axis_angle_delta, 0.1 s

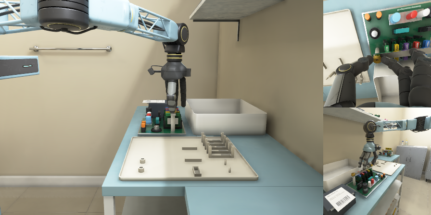R 754 184 114, -1 -1 -100, 8 100 -1, 20, tips 0 -22 175, 30 95 176, 0 21 178, -30 94 176. Camera 830 -856 321, -12 97 -20, 99 12 0

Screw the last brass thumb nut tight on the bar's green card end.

position: 0.0 0.0 0.0; rotation: 0.00 0.00 1.00 7.0; gripper: 2.0; thumb: 0.0 -0.1 0.0; index: 0.0 0.0 0.0; middle: 0.0 0.1 0.0; ring: 0.0 0.1 0.0
